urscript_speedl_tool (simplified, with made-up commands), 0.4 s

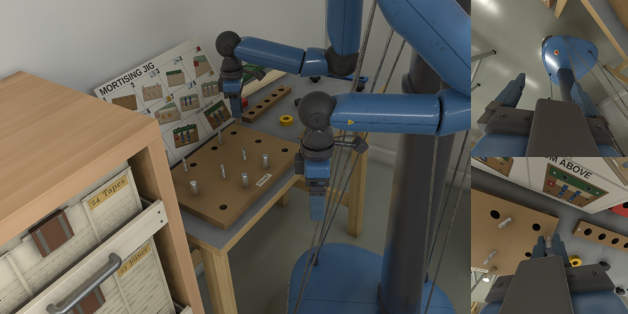R -71 711 1232, 1 100 1, 14 -1 99, 19. L 109 671 752, 0 100 0, 15 0 99, 94. Base. Camera 1596, -6 58 81, 99 11 0

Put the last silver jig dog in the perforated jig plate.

right: speedl(in_tool([0.028, -0.062, 0.021, 0.00, 0.00, 0.00]), a=5)
right: rq_move(229)
left: speedl(in_tool([0.000, 0.000, 0.000, 0.00, 0.00, 0.00]), a=5)
left: rq_move(0)
set_base([0.000, 0.000, 0.000])
